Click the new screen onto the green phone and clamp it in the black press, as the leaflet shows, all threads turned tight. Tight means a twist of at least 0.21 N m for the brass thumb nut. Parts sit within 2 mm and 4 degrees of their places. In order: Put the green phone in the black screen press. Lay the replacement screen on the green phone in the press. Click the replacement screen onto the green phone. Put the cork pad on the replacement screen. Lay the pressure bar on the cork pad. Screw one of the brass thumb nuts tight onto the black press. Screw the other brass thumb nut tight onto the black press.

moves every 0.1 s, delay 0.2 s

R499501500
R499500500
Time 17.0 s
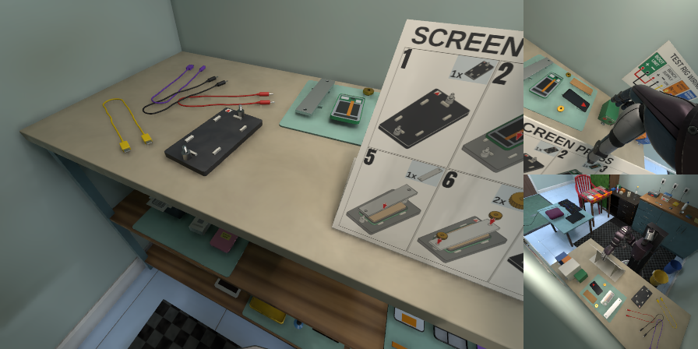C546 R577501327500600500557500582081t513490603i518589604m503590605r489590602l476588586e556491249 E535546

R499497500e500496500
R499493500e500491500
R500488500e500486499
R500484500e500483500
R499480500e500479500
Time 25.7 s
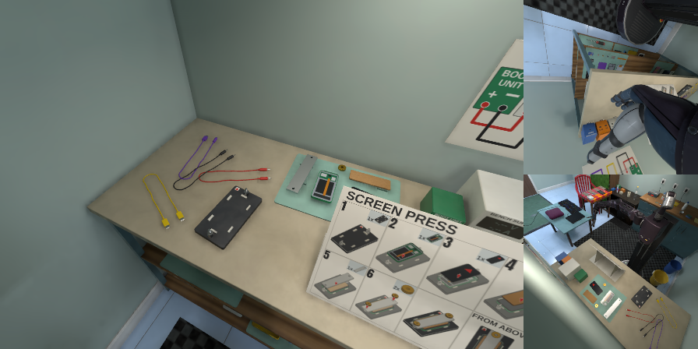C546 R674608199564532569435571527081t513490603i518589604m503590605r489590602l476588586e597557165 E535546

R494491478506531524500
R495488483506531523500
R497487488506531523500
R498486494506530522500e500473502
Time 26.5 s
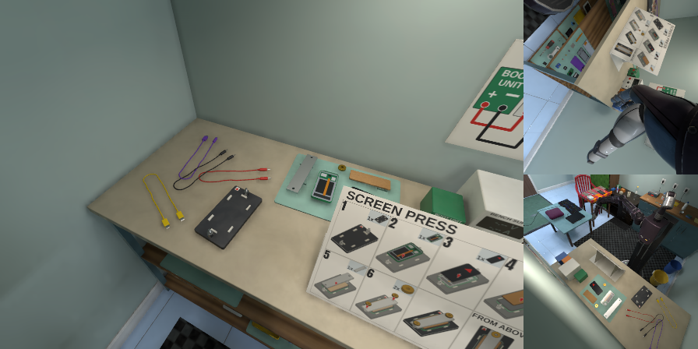C546 R671602182569569522450524583081t513490603i518589604m503590605r489590602l476588586e591548158 E535546

R507496534507538529500e529457561
R506503539507536528500e526471557
R503508537506531525500e521483548
R499510529505523519500e514493533
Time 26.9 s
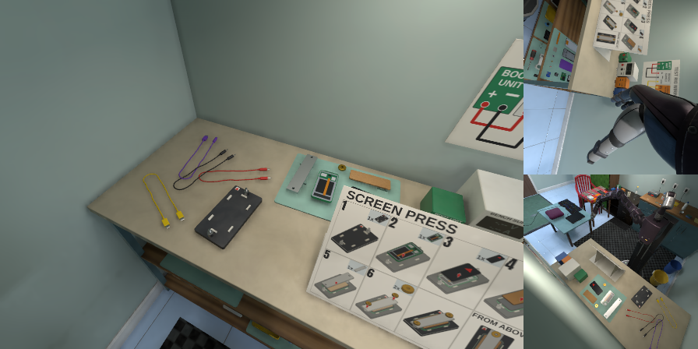C546 R671598184557582508472510595081t513490603i518589604m503590605r489590602l476588586e596531169 E535546

R497507519504516514500e508497521
R497508517503514511500e507499518
R497509516502512510500e506500516
R497508514502509508500e505501514
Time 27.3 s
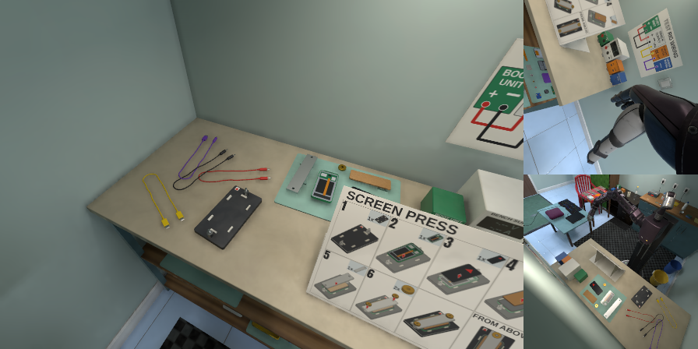C546 R671601196532595498505500600081t513490603i518589604m503590605r489590602l476588586e602526184 E535546

R497507511502507506500e504501511
R498505507501505504500
R498503504501503502500
R499501502
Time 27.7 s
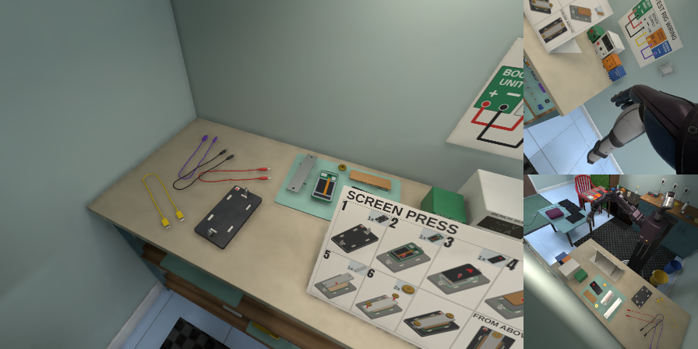C546 R670604201521598497519499598081t513490603i518589604m503590605r489590602l476588586e604526190 E535546

hold
hold
hold
hold
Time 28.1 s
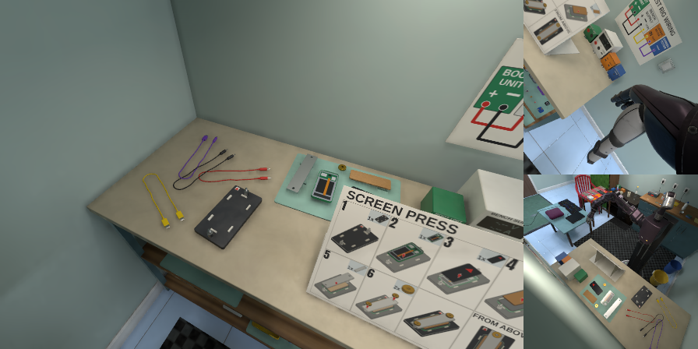C546 R669605202519598498521498598081t513490603i518589604m503590605r489590602l476588586e604527191 E535546

hold
R498501501
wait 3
B500500501
B500500505
B500499512
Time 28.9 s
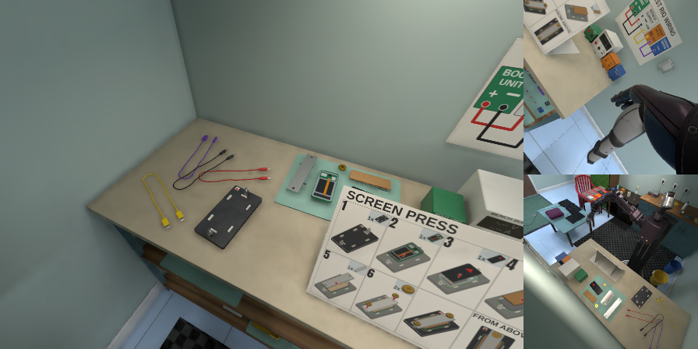C546 R669605202519598498521498598081t513490603i518589604m503590605r489590602l476588586e604526191 E535546

B500498520
B500498528
B500497536
B500496543
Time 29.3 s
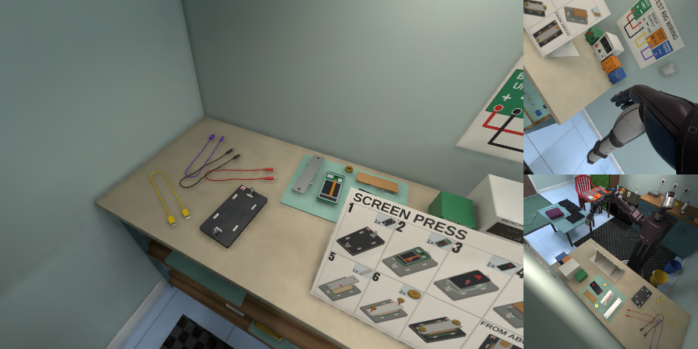C546 R669605202519598498521498598081t513490603i518589604m503590605r489590602l476588586e604526190 E535546

B500496549
B500496556
B500495561
B500495567
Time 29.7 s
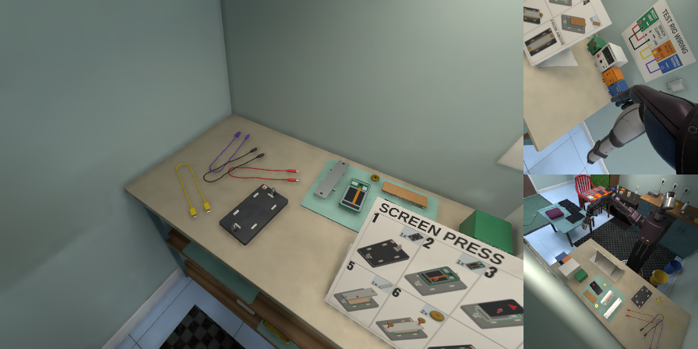C546 R669605202519598498521498598081t513490603i518589604m503590605r489590602l476588586e603526189 E535546

B500494572
B501494577
B501494580
B500494583
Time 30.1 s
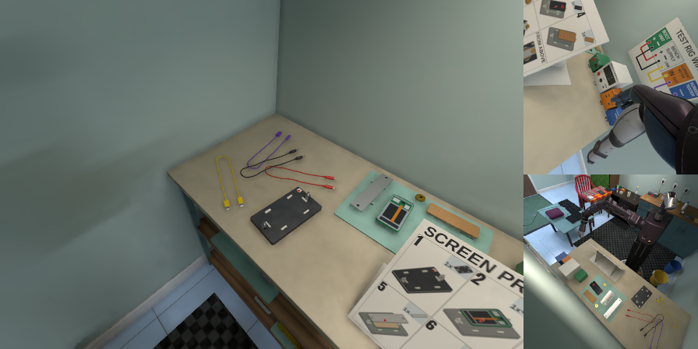C546 R669605202519598498521498598081t513490603i518589604m503590605r489590602l476588586e603526188 E535546

B500493585
B500493587
B501493588
B500493587
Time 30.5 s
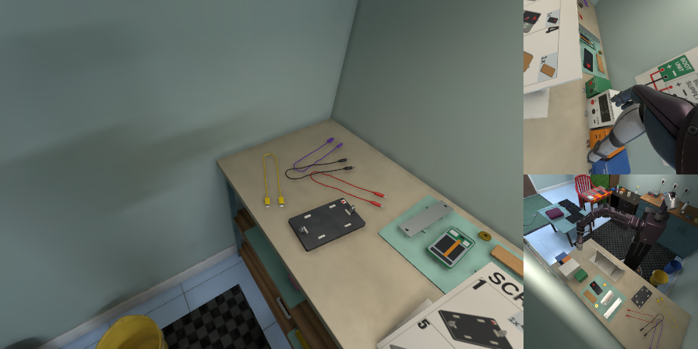C546 R669605202519598498521498598081t513490603i518589604m503590605r489590602l476588586e603526187 E535546

B500493586
B500493584
B501493583
B501494580
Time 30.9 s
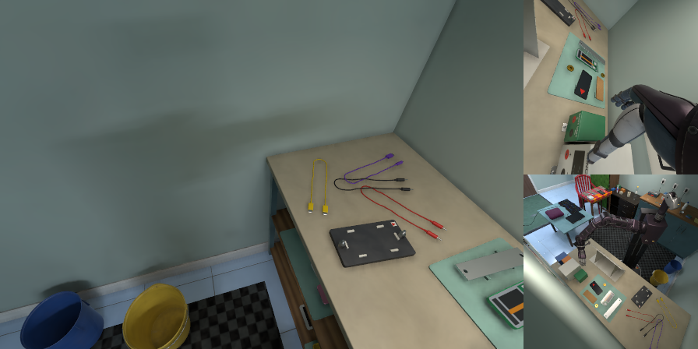C546 R669605202519598498521498598081t513490603i518589604m503590605r489590602l476588586e603526187 E535546

B500494576
B500494572
B500495566
B500496561
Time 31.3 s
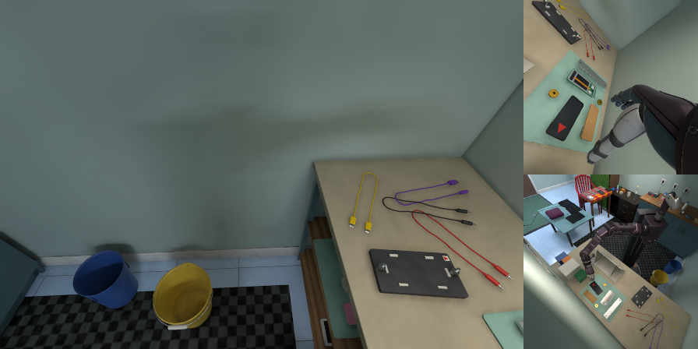C546 R669605202519598498521498598081t513490603i518589604m503590605r489590602l476588586e603526188 E535546

B500496556
B500496549
B500496543
B500497535
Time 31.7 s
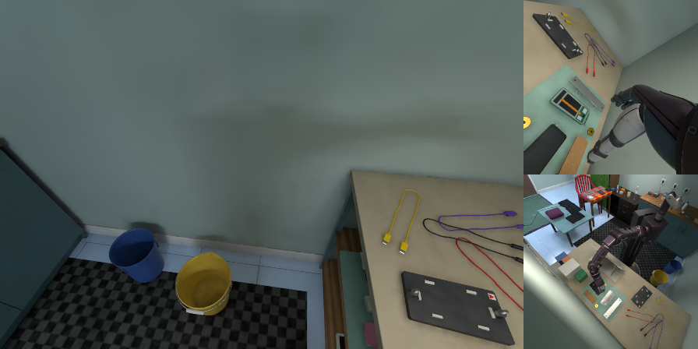C546 R669605202519598498521498598081t513490603i518589604m503590605r489590602l476588586e603526189 E535546

B500498527
B500499519
B500499512
hold
